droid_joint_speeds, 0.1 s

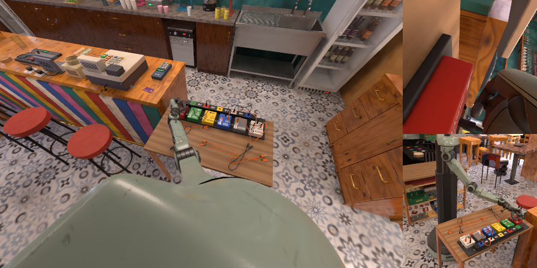R joints -57 37 43 -73 -19 4, 614 631 67, 93 -1 -38, 3 100 6, 14, tips 21 33 129, 23 81 130, 8 52 84, -13 51 73. Torso joints 669. Base. Head 38 57. Camera 86 43 817, 44 34 -84, 61 -79 0

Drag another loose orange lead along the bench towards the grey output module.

[0.00, 0.00, 0.00, 0.00, 0.00, 0.00, 0.88, 0.000, 0.000, 0.000, 0.000, 0.000, 0.000, 0.000, -0.005, 0.014, 0.000, -0.002, 0.013, 0.000, 0.000, 0.000, 0.00, 0.00, 0.00]
